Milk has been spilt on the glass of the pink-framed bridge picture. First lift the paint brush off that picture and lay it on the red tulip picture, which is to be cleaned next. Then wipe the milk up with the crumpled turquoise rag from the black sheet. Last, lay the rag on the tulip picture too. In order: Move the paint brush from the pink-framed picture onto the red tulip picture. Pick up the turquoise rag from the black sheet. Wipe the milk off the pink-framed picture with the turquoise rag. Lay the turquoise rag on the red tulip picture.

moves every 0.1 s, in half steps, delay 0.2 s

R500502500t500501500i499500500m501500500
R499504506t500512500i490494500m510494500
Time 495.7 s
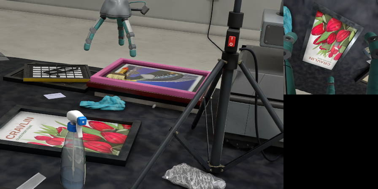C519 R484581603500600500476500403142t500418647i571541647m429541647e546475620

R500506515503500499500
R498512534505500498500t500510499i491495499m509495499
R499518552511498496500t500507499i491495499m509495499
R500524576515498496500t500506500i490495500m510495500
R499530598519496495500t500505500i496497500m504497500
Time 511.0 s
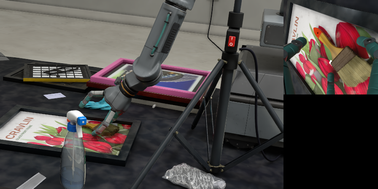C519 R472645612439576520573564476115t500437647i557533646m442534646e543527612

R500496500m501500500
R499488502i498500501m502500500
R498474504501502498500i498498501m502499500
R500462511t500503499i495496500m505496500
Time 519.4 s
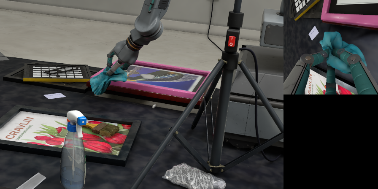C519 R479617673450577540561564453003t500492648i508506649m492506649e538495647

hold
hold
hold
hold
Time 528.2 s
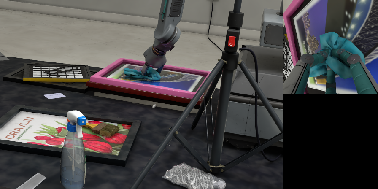C519 R515634723478578558528562427002t500493648i508506649m492506649e543508681

R502486501
R500468500
R500450500
R498430499500498500500
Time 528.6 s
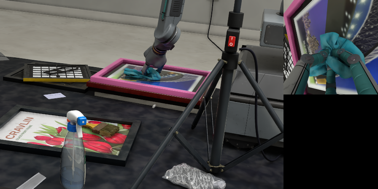C519 R515632723478578558528562427002t500493648i508506649m492506649e543506681

R498418495
R493414482501494498500
R485418465499490497500
R473430441498482495500
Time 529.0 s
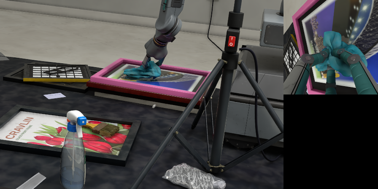C519 R515623723477578558529562427002t500493648i508506649m492506649e544498680

R465444420497476492500
R456458396498470490500
R450470378498464490500
R444478367498460490500
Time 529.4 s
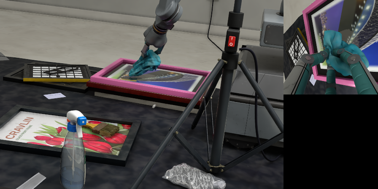C519 R511611715474579556535561429002t500493648i508506649m492506649e544486675

R441480364498458490500i466479469
R442484362497460492500
R440486361498460495500
R442492362497460497500
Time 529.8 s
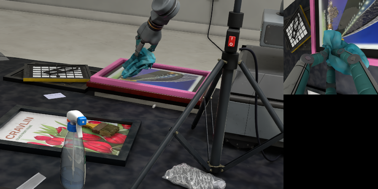C519 R503607696468581549552558438002t500493648i508506649m492506649e542480661

R442498362497460497500
R442506362496460498500
R442514362498460499500
R442524362497460501500
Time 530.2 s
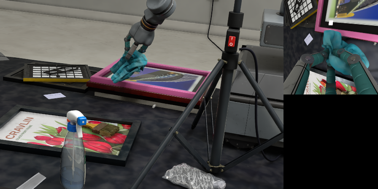C519 R492604671460583539567556452002t500493648i508506649m492505649e541479644

R441528364497460503500
R441532364496460505500
R441532364498462506500
R441532364498464506500
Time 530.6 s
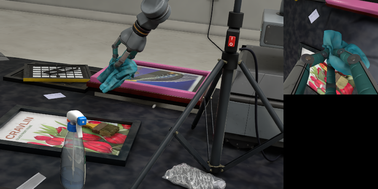C519 R484607652453583531575556465002t500493648i508506649m492505649e541482635

R441532364497464507500
R441532364496464509500
R441532364497464512500
R443534364497466512500
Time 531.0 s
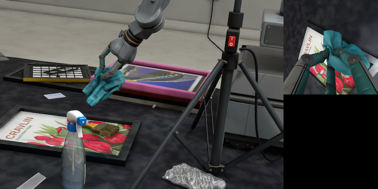C519 R473613627445581518579558481002t500493648i508506649m492505649e541492622

R444536367497468512500
R448540377497470512500
R454546391497474512500
R463556414498480510500
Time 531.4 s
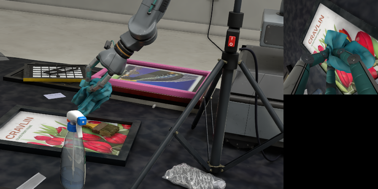C519 R465617609439578508578562494002t500492648i508506649m492505649e541500615

R471566437499486508500
R482578462
R490586478499494502500
R495590491
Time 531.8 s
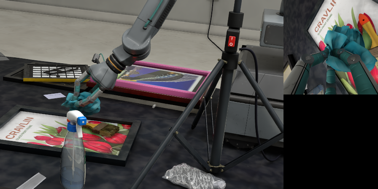C519 R459625593434575500575566502002t500492648i508506649m492505649e543514610

R497590497499498502500
R498582499
R498570499498500504500
R498552499
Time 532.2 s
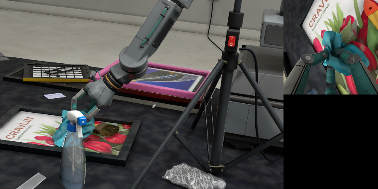C519 R458638591433575498575567504002t500492648i508506649m492505649e545530610

R498538499
hold
hold
R498508499
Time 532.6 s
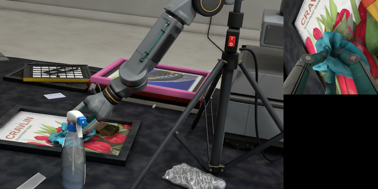C519 R458647591432574498573568504002t500492648i508506649m492505649e548543611

hold
R498504499
hold
hold
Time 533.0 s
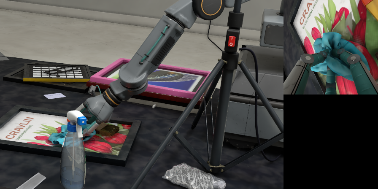C519 R458648591432573497573568504002t500492648i508506649m492505649e548544611

hold
R496504498
hold
R496504498
